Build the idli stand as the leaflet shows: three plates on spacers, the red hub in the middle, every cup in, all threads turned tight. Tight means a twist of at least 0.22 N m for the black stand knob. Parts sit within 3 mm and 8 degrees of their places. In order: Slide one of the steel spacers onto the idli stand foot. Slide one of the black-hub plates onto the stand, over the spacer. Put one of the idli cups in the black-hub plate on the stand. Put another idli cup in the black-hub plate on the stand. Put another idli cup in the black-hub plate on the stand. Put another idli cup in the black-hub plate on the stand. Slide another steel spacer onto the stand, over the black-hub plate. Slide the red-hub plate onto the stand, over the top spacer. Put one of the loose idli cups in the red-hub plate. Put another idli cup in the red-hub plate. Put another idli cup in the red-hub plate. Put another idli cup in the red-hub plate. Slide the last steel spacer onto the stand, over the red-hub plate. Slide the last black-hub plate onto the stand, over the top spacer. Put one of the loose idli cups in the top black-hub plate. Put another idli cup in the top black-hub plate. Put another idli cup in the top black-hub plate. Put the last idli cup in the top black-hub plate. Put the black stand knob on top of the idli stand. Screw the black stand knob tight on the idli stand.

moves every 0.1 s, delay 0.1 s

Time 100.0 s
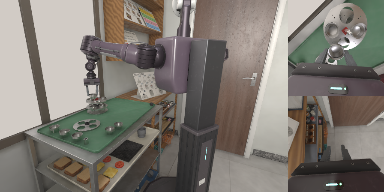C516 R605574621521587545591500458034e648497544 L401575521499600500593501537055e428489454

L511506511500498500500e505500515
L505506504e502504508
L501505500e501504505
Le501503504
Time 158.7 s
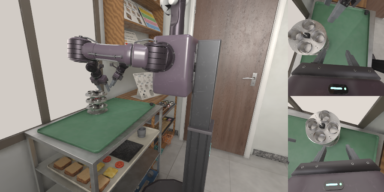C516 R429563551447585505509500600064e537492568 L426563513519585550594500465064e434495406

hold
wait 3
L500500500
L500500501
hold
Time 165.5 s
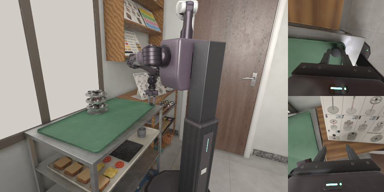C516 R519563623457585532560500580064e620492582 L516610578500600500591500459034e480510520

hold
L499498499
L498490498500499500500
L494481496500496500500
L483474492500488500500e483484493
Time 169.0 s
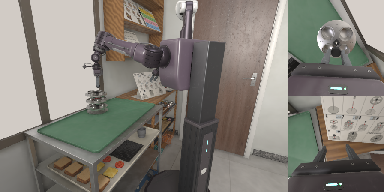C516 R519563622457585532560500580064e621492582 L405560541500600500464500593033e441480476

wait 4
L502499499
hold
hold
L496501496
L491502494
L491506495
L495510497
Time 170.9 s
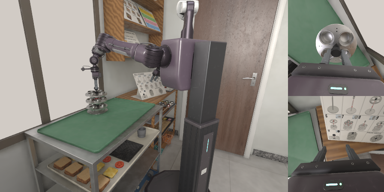C516 R519563623457585532560500580064e620493582 L402567539500600500464500593033e440484477

hold
hold
hold
hold
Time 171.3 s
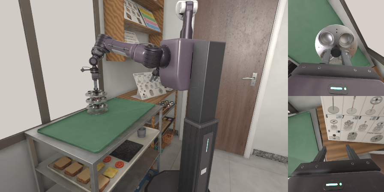C516 R519563622457585532560500580064e620492582 L401567539500600500464500593033e440484477

L502500499501517500500
L502500499501535500500e503493504
L502500499501545500500
L502500499501552500500
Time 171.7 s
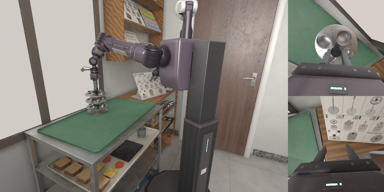C516 R519563622457585532560500580064e620492582 L401567539500600500497500600033e440482477

L502500499501555500500
L502500499501555500500e502499505
L502500499501555500500e500504504
L502500499501555500500
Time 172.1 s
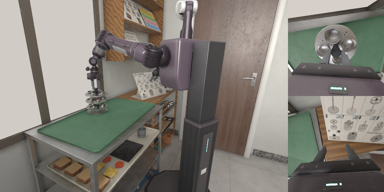C516 R519563622457585532560500580064e620492582 L401567539500600500571500570033e441479477

L502500499500555500500e502500505
L502500499500555500500e501504506
L502500499500555500500e501503505
L502500499500555500500e501503505
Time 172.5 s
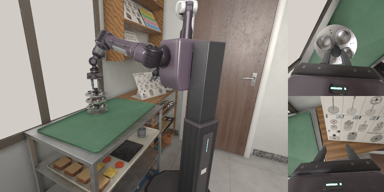C516 R519563622457585532560500580064e620492582 L401567539500600500600500495033e441479477

L502500499500555500500
L501500499500554500500e503499506
L501500499500549500500
L501500499500540500500
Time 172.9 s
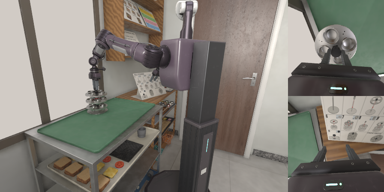C516 R519563622457585532560500580064e620492582 L401567539500600500571500430033e442478477

L502500499500523500500
L502500499500508500500
hold
hold
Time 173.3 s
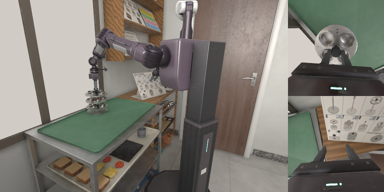C516 R519563623457585532560500580064e620492582 L401567539500600500540500408033e443477477

L501500499500500500510
L501500499500500500509
hold
hold
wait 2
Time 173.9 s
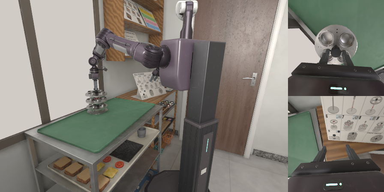C516 R519563622457585532560500580064e620492582 L401567539500600500539500408041e443477477

L502498499500497500500
L502498499500483500500
L502499499500467500500
L501500498500455500500
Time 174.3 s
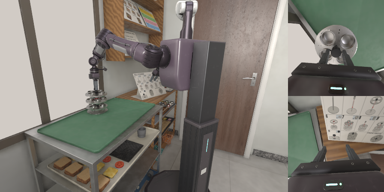C516 R519563622457585532560500580064e621492582 L401567540500600500549500413042e442477477

L501499498500448500500
L501499498500446500500
L502500499500446500500
L501499499500446500500
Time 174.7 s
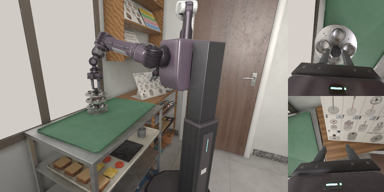C516 R519563623457585532560500580064e621492582 L401567539500600500595500470042e441481476

L501499499500446500500
L501499499500445500500e501505506
L502499499500445500500
L502499499500446500500e501503506
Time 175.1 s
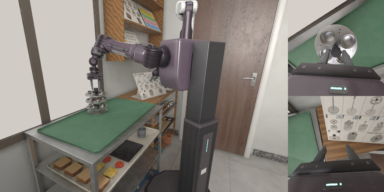C516 R519563622457585532560500580064e621492582 L401567539500600500581500559042e440485476

L502500498500446500500e501502506
L502499499500445500500e502500505
L502499499500445500500
L501499499500446500500e502501507
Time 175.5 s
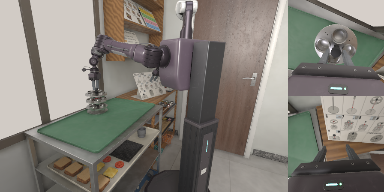C516 R519563622457585532560500580064e621492582 L401567539500600500511500599042e439485476

L501500498500445500500e502500507
L502498499500445500500e502501506
L502499498500446499500e502502506
L501499499500446500500e502502506
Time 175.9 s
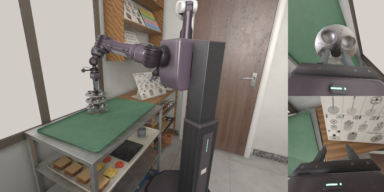C516 R519563622457585532560500580064e621492582 L401567539500600500433500575042e439485476

L502499499500445500500e502500507
L502500499500445500500
L501499499500446500500e502502506
L502500498500446499500
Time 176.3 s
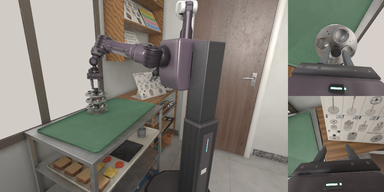C516 R519563622457585532560500580064e620492582 L401567539500600500400500501042e439485476

L502499499500445500500e502500506
L501500498500445500500
L501498499500446500500e502501505
L502500498500445500500
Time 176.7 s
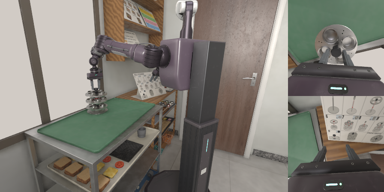C516 R519563622457585532560500580064e621492582 L401567540500600500425500434042e439485476

L502498499500447500500e501504506
L501499498500454499500
L501499499500464500500
L502500499500479500500
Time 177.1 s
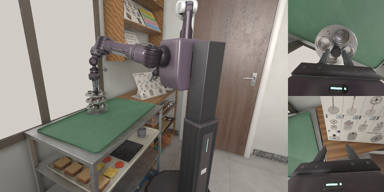C516 R519563622457585532560500580064e621492582 L401567539500600500499500400042e439486476

L502499499
hold
L501499499500500500482
hold
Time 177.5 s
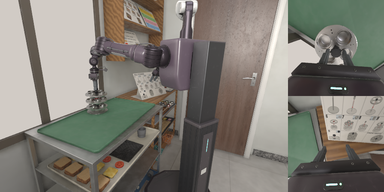C516 R519563622457585532560500580064e621492582 L401567539500600500511500401042e439487476

hold
L502499498
hold
hold
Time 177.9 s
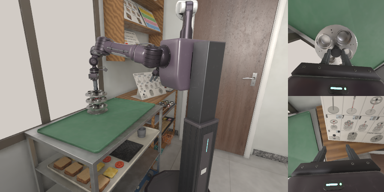C516 R519563622457585532560500580064e621492582 L401567539500600500512500401033e439487476

L502499499500503500500
L502499499500517500500
L502499499500533500500
L502499499501545500500e503494505
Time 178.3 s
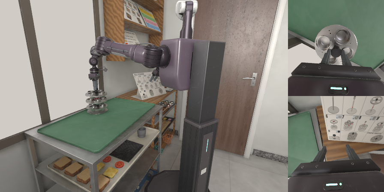C516 R519563622457585532560500580064e621492582 L401567539500600500500500400033e439487476

L502499499501551500500
L502499499501554501500
L502499499501555500500
L502499499500555500500e505492507
